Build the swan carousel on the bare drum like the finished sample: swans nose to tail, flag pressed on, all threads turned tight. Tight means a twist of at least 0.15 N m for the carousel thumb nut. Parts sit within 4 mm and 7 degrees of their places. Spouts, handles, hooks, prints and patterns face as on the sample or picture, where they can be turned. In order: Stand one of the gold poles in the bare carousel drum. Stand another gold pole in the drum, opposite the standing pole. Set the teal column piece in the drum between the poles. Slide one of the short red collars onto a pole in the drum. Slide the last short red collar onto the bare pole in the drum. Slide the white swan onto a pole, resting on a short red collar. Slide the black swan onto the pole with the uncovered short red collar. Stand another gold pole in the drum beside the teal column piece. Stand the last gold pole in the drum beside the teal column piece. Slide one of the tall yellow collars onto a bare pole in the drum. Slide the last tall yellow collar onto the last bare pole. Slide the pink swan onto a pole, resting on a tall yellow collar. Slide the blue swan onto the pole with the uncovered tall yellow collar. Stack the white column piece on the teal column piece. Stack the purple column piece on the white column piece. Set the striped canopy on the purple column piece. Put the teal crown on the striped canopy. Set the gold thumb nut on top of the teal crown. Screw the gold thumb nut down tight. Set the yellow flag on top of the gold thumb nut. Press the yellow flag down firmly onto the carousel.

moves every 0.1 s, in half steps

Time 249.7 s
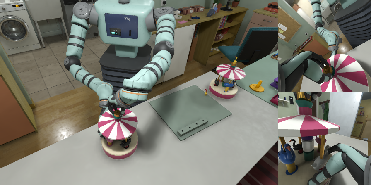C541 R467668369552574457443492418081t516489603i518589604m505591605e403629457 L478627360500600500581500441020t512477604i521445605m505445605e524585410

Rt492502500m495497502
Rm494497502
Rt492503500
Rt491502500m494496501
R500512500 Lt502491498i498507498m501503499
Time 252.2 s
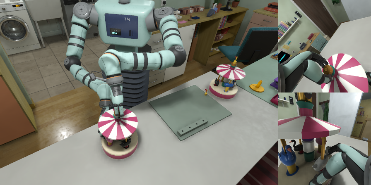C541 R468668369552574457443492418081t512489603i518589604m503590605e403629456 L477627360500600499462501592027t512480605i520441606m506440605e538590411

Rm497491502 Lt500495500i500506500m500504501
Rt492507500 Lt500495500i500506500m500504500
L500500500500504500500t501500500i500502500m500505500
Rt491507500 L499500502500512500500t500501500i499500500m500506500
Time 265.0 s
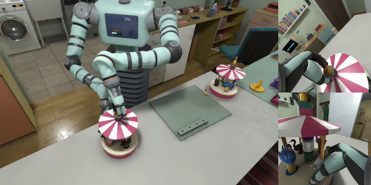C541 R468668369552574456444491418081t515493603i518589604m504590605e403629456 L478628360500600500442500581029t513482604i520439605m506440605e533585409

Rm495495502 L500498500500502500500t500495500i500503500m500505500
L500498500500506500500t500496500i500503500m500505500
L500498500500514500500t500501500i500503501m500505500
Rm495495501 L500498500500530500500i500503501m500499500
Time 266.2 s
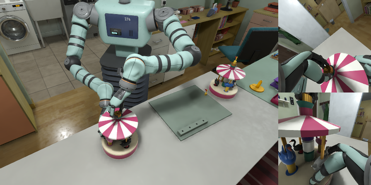C541 R468668369552574456444491418081t515493603i518589604m504590605e403629456 L478628360501600500567499575019t513477604i521446605m506446605e556591414

L500498500502600501500i497515495m499514494
L500496500502594501500
L500496500502586501500
Rt495502500m495495502 L499498502500568500500
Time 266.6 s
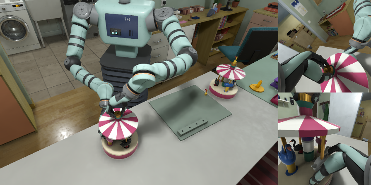C541 R468668369552574456444491418081t515493603i518589604m504589605e403629456 L478628360500600500599500513018t514476604i520445606m505446605e550593413

L499498502500548500500
L499496502500528500500
Rt497501500 L499498502500514500500t501481494i498513496m499511496
Rt495501500 L499498502501506498500t500482494i498512496m500510496
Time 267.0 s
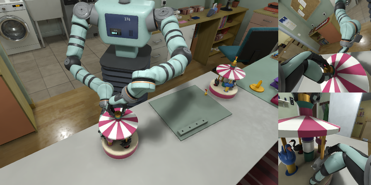C541 R468668369552574456443491418081t515493603i518589604m504589605e403629456 L478628360499600499599500488019t514477604i520445605m505446605e545592412

Rt496501500m494496501
hold
hold
Rt498501500 L502498501500498500500t500490497i499506498m500505498
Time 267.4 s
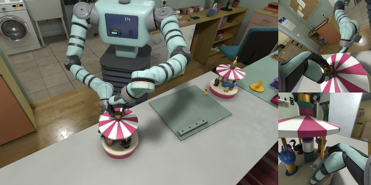C541 R468668369552574456443491418081t514493603i518589604m503589605e403629456 L478628360500600500599500487019t513477604i520445605m506446605e544592411

Rt497501499 L502498501500494500500t500499500i500499500m499500500
Rt496501499 L502498501500486500500t500501500m500499500
Rt497501500 L500498500502474501500t500502500i500499500m500499500
Rt495501500 L500498500502450501500t500502500i500498500m500499500
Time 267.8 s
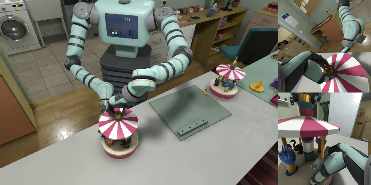C541 R468668369552574456444491418081t515493602i518589604m503590605e403629456 L478628360500600500600500499023t513479605i520443606m505444606e547592412

Rt496501500 L500498500500428500500t501503500i500497500m500498500
Rt499501500 L499498502500414500500t500505500i500493500m500493500
Rt496501500 L499498502500408500500i500495500
Rt498501500 L499498502500406500500
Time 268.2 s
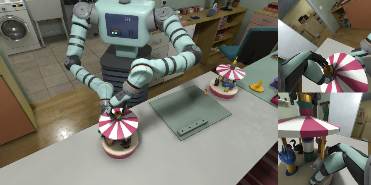C541 R468668369551574456444491418081t514493603i518589604m503590605e403629456 L478628360501600500582500557032t513483604i520438606m506439606e557590414

Rt496501500 L497498501500402500500t500501500
L497496501500402500500
Rt499500500m495496500 L497498501500402500500
Rt496501500 L497498501500402500500
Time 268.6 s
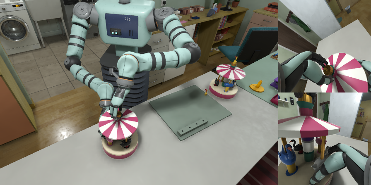C541 R468668369552574456444491418081t514493603i518589604m503589605e403629456 L478628360500600500522500597035t513484604i520437606m506437606e552587412

Rt497501500 L498498499500404500500
Rt495501500 L498496499500416500500
Rt497501500 L497496501499432497500t500497500i500504500m500504500
Rt495501499 L499498502499454497500t500495500i500506500m500506500
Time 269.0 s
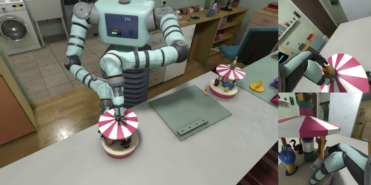C541 R468668369552574456444491418081t515493603i518589604m503589605e403629456 L478628360500600500460500592034t513484604i520437606m506437606e539584409

Rt496501499m495497501 L500498500501474498500t500495500i500506500
Rt497501500 Lt500495500i500506500m500506500
Rt495502500m495497502 Lt500496500i500506500m500506500
Rt496501500 Lt500501500i500506500m500506500
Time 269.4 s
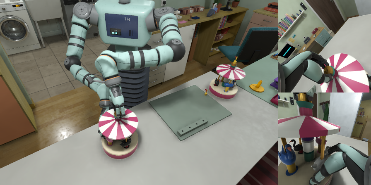C541 R468668369552574456444491418081t515493603i518589604m503590605e403629456 L478627360500600500450500587023t513480605i521445606m506444606e535583409

Rt497501500 L499500502500502500500t500499499i499502499m500502499
Rt495501500 L499500502t500488497i498506498m500506497
Rt496501500 L499500502500502500500t502476493i498510496m499510495
Rt498501500 L499498502500504500500t502471489i498514495m499514493
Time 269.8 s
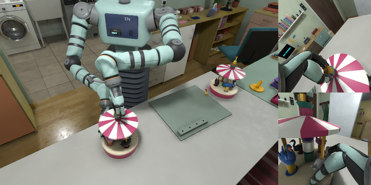C541 R468668369552574456443491418081t514494603i518589604m503589606e403629456 L478628360500600500451500587020t513478604i520446605m506446605e536583409

Rt496501499 L501498503500510500500
Rt500500499 L502498501500526500500i498514495m499515493
Rt496501500 L500498500500546500500
Rt497501500m495497500 L500498500502568501500
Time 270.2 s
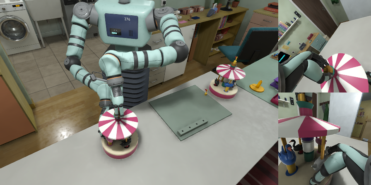C541 R468668369552574456444491418081t514493602i518589604m504590606e403629456 L478628360500600500470500595018t514477604i521447605m504446605e541585410

L502498501502586501500
Rt496501500 L502498501500594500500
L500498500499594502500
Rt498501500 L500498500499590502500
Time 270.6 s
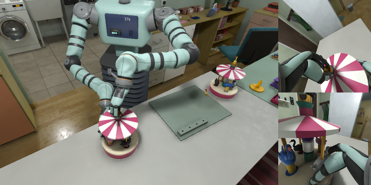C541 R468668369552574456444491418081t514493603i518589604m503589605e403629456 L478628360500600500536500593017t516477604i521447605m504446605e554588413

Rt496501500 L500498500500580500500t498474490
Rt499501500 L500498500500562500500
Rt496501500 L500496500501546503500
Rt499501500m495498501 L500496500502528501500
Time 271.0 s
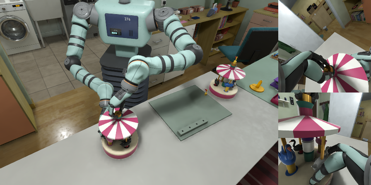C541 R468668369552574456443491418081t515493603i518589604m503589605e403629456 L478628360500600500576500565017t516477604i521446605m504447605e557590414

L500498500500514500500
Lt496474490i497515495m501513494
hold
hold
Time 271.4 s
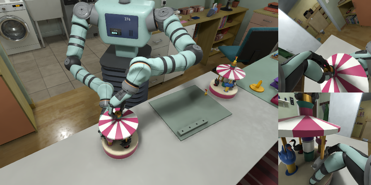C541 R468668369551574456444491418081t515493603i518589604m503589605e403629456 L478628360500600500579500561018t517477604i520446605m505447605e557590414

Rt495501500 L499498502500504500500t495474489
Rt496501500 L501498503500510500500
Rt495501500 L501498503500522500500
L499498502500534500500
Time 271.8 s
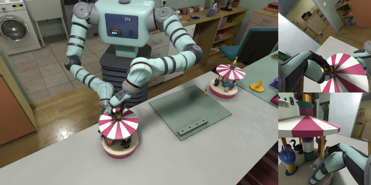C541 R468668369551574456443491418081t515493603i518589604m503589605e403629457 L478628360500600500584500554018t516477604i520446606m506446605e557590414

Rm495499502 L500498500500546500500t494474489
Rt496501499 L500498500500552500500
Rt497501499 L500498500500546500500
Rt496501499 L499498502500534500500
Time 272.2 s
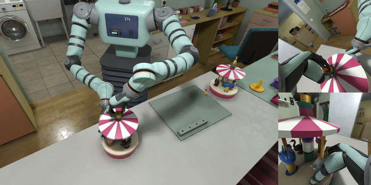C541 R468668369551574456443491418081t514493603i518589604m503589606e404629457 L478628360499600500597501523018t515477604i520446606m506446605e553592413

Rt499500500 L500498500500520500500
Rt496501500m494499500 L500498500501510498500
Rt497501500
Rt496501500 Lt493474489m499513494
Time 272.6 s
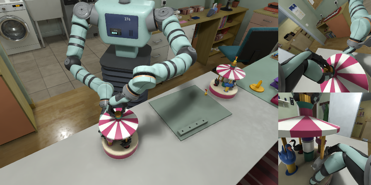C541 R468668369552574456443491418081t514493603i518589604m504590606e404629457 L478628360500600500599500514018t515477604i520446606m506446605e551592413

Rt497501500 L499498502500502500500
Rt496501500
Rt497500500
Rm495499500 L502498501498506499500
Rt496501499 L502498501498512499500
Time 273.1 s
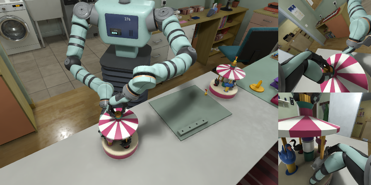C541 R468668369552574456443491418081t515494603i518589604m504589605e404629456 L478628360500600500599500511018t514477604i520446606m504446605e551592413

Rt497500500 L502498501500522500500
Rt497501499m494499500 L502498501500534500500
Rt495501500 L500498500500546500500
L499498502500552500500t493475490m500514494
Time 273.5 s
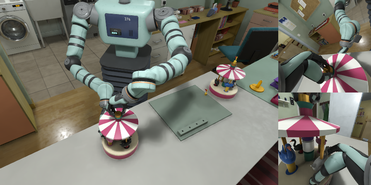C541 R468668369552574456443491418081t515493603i518589604m503589605e403629456 L478628360499600500599501483018t514477604i520446606m504446605e545591412

Rt497501500 L499498502500546500500
Rt495501500 L499498502501534498500
Rt496501500 L499498502499520497500
Rt499501500 L500498500498510499500
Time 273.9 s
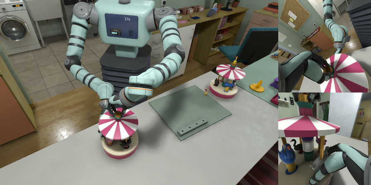C541 R468668369552574456443491418081t515493603i518589604m503589605e404629456 L478628360500600500593500463017t515477604i520446606m504447605e537589410

Rm495500501 L502498501500506500500
Rt495501499
Rt499500500 Lt491474489
Rm495501501
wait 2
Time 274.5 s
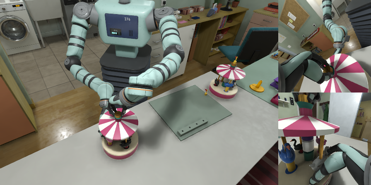C541 R468668369551574456443490418081t515493603i518589604m503589605e403630457 L478628360500600500593500462017t515477604i520447606m504447605e536588410

Rt495501499 L501498503500498500500t495483495i499510497m501509497
L501498503500494500500t498496499i500502499m500502499
Rm494502500 Lt500501500i500499500m500499500
Rt497501500 L501498503500498500500t500501500i500498500m500498500
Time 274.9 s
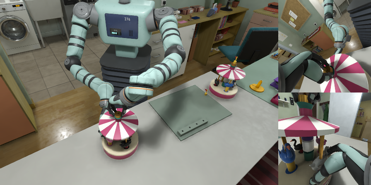C541 R468668369551574456443491418081t515493602i518589604m503589605e404630457 L478628360500600500594500465020t515478604i520446606m504446606e537589410

Rt496501500m495502500 L499498502500498500500t499502500i500498500m500498500
Lt499502500i500497500m500498500
Rt499500500 Lt499506500i500493500m500493500
Rt497500500 Lt498507500i500493500m501492500
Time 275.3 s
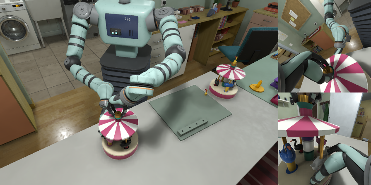C541 R468668369552574456444491418081t514494603i518589604m503590605e403629456 L478628360500600500594500466026t515481604i520442606m504442606e538589410

Rt496500500 Lt498505500m501494500
Lt499502500
Rt497500499 Lt499499500m501500500
L498498499500492500500
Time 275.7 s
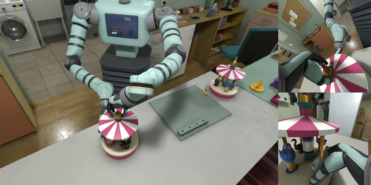C541 R468668369552574457444491418081t514495603i518589604m504590605e403629456 L478628360500600500594500466036t513485604i520437606m505436606e538589410

Rt496500499 L498498496500482500500
R497510501503502499500t499499500 L499500497500466500500
Rt496500500 L500500500501446498500
Rt499500500 L500498500500432500500
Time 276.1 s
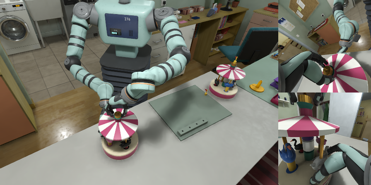C541 R468668369552574456443491418081t515494603i518589604m504590605e403629456 L478628360500600500600500492035t513484604i520437606m505437606e545591412

L500498500500428500500
Rt496500500 L499498502499434502500
Rt499499500 L499498502499444502500t500498500i500502500m500503500
Rt495500500m494499501 L499498502502460501500t500495500i500506500m500506500
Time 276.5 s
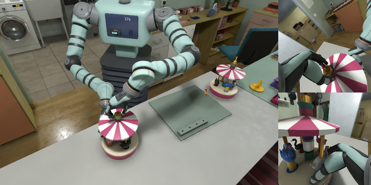C541 R468668369552574456443491418081t515495603i518589604m504591605e403629456 L478628360500600499591500540034t513484604i520437606m505437606e555591414

Rt499499499 L497498501502476501500
Rt495500499 Lt500495500i500506500m500506500
Rt499499499 Lt500496500i500506500m500506500
Rt495500499m494498500 L500498500500502500500t500496500i500506500m500501499
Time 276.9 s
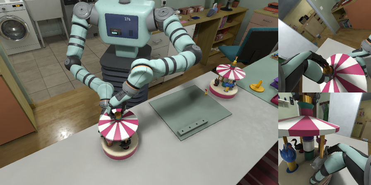C541 R468668369552574456443491418081t515494603i518589604m504591606e404629456 L478628360500600500587500550022t513478605i520444606m505443606e556590414

Rt499499500 Lt500496500i500501500
Lt500493498i499505498m500506497
Rt499500500m494498500 L499500502500502500500t501484495i498509497m500511496
L499498502500504500500t501481493i498512496m500513496
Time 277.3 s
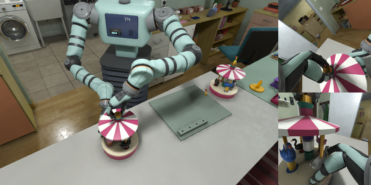C541 R468668369552574456443491418081t515494603i518589604m504591605e404629456 L478628360500600500587500549019t513476604i520445605m505443605e556591414

Rm494497501 L500498500500508500500t501482494
Rt494501500 L500498500500526500500t501481494
L499498502501548498500t500482494m499511496
L499498502501568498500t499481493
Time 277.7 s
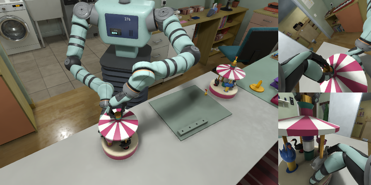C541 R468668369551574456443491418081t515494603i518589604m503590605e404629456 L478628360500600500595500531018t516476604i520445605m505445605e554591413

Rt496500500 L499498502500582500500t498478492i499513496m499512496
Rt496501499 L499498502499576502500t495476490i499515495m500512495
L499498504500560500500t492475490i498517494
L499498504498538499500t489476490m502511495
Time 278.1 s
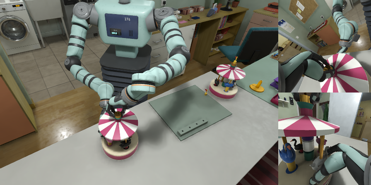C541 R468668369551574456443491418081t515493603i518589604m503589605e404630457 L478628359499600500598501478015t523474603i521445605m503447605e541590411

L499498504499520497500t488477490
Rt497502500 L499498504501510498500t486477490
Rt495502500
Rt496502500 Lt484477490
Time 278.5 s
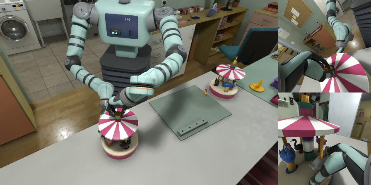C541 R468668369551574456443491418081t514493602i518589604m503589605e404630457 L478628359499600500595501470015t523474604i520445605m503447605e538589410

Rt497502500m495499501
Rt496502500 Lt483476489i498516494
hold
Rt498501501 L499498502500500500500
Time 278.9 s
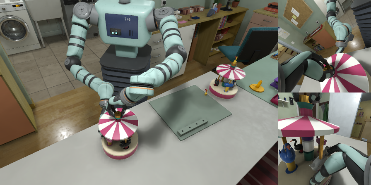C541 R468668369551574456443490419081t514493602i518589604m503589605e404630457 L478628359499600500596501470015t523474604i521445605m503447605e538589410

Rt496501500m495500501
Rt499501500 Li497514495
Rt495501500
Rt496501500m496501501 L500498500500500500500
hold
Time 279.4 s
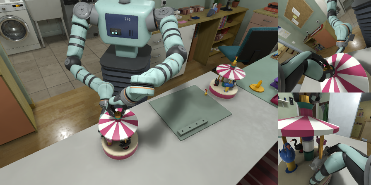C541 R468668369551574456443490419081t515494603i518589604m503589606e404630457 L478628359498600499596501472015t523474604i520445605m503447605e539590411

Rt497501499m496501500 L499498502
Rt496500499m496501500
L500498500500500500500
hold
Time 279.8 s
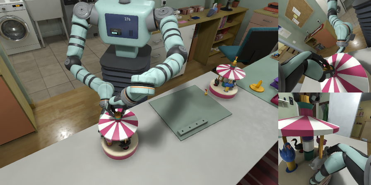C541 R468668369551574456443491419081t515494602i518589604m503589605e404630457 L478628359498600499596501473016t522474604i520445605m503447605e540590411

Rt495501500
Rt496501500m496501501
Rt499500500 Lt488481492i499512496m501510495
Rt495500500 L498498503502502497500t494493498i500505499m501504499
Rt499500500m496501500 L498498506t500501500i500499500m500499500
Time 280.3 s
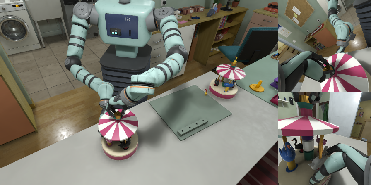C541 R468668369551574456443491419081t515494603i518589604m503589605e404630457 L478628359499600499596500474016t522475604i521445605m503447605e540590411

Rt495500499 L498498506504500498500t500501500i499498500m500498500
L498498506503498499500t499501500i499497500m500497500
Rm495502500 Lt499502500i499497500m500497500
L501498503t498505500i500495500m500494500
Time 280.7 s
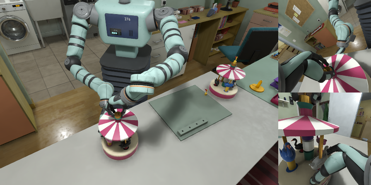C541 R468668369552574456443491418081t515494602i518589604m504590605e404630457 L478628360499600500597501475022t522477604i520442606m503443605e540590411

Rt499500500 Lt495508500i500494500m501492500
Rt496500500 Lt493507501m502494500
Lt493504501
Rt497500500
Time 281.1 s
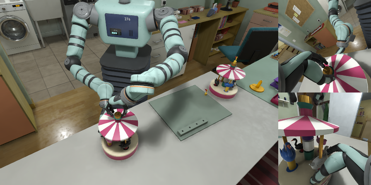C541 R468668369552574456443491418081t515495603i518589604m504590605e404629456 L478628360500600500597501474035t515485605i520437606m505437605e540590411

Rt496499500 Lt497500500
Rm495500501 Lt498500500
Rt496499499
Rt497499499 L500496500
R497504501506502499500 L500482500
R497496501t495499499 L499470502
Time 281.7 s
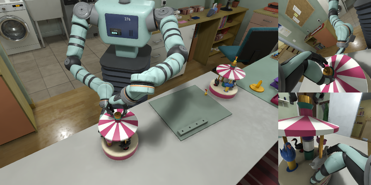C541 R468668369551574457443492418081t514495603i518589604m504591606e404629456 L478626360500600500597501474035t513485605i520436606m505437605e540589410

R492490504t497500500m495499500 L502468504
R486484510t499496501 L510472509
R480476515 L533482527
R478466522501500498500t500496500m502500500 L559492545
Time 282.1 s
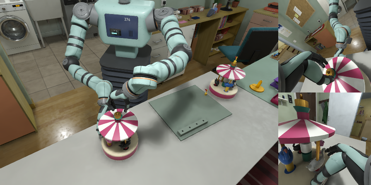C541 R465665370552574458443493418081t511491603i518589604m499590606e401630458 L481621362500600500597500475035t513485605i520436606m505437605e546588411

R475462522t502498500m504500500 L580498556
R474458521e464492507 L588506562t500496500i500504500m501503500
R474450517e464486500 L587524561501506498500t500494500i500506500m501505500
R474440509500496500500e466480497 L583542559501512498500m500505500
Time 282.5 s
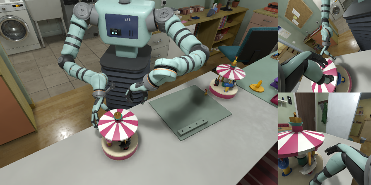C541 R460656375552574458442494418081t512489603i518589604m503590606e393628459 L499624374500600499596500473030t513482605i520439606m506439605e568592419

R471428497501488498500e457464488 L578554555503518499500t500493498i499504499m500504499
R462416484501482498500e447444479 L575560553503526499500t500499500i500501500m500502500
R454418476502474497500e435428478 L575562553501530498500
R447426471502468497500 L575562553501532498500
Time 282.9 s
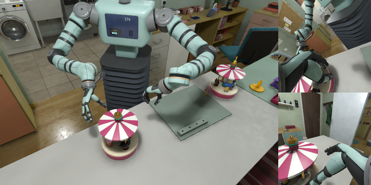C541 R452639372558574466454495411081t513489603i518589604m503590606e381617456 L516636386500600499590500457023t513478604i520442605m506443605e581597430

R442450471502466497500 L575562553502532501500
R442474471503464495500 L575564553502532501500
R442490471503464495500 L577564554501532498500
R442496471503466495500 L575560553499532497500
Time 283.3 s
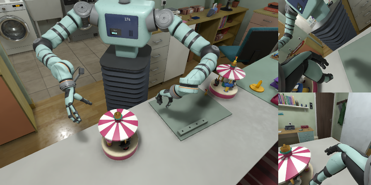C541 R441633365567573485479499402081t513489603i518589604m503590606e371601454 L533651397499600500577500436024t513479605i520442606m506443605e589601440

R441498470502466497500 L575558553501532498500
R442496468502466497500 L577554554501532498500
R444496469502466497500 L583534559500534500500
R447498471502466497500 L586514563500536500500
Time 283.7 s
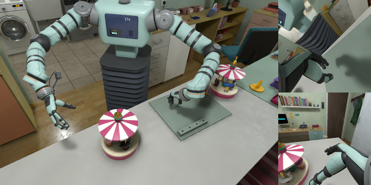C541 R428632358570571504504502400081t513489603i518589604m503590606e373598450 L551662409499600500559500419024t513479605i520442606m506443605e596601450

R454498476501468498500 L582504560501536498500
R456498475501472498500 L578498555501534498500
R468500486501480498500 L581496555501534498500
R487500498502488501500 L585498560501536498500
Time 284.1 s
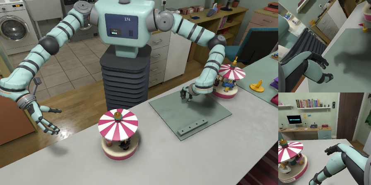C541 R419632353569569520525502403081t513489603i518589604m503590606e390593439 L569663422500600500535500406024t513479605i520442606m506443605e603594460

R495498504502496501500 L564496548500528500500
L528496523
hold
hold
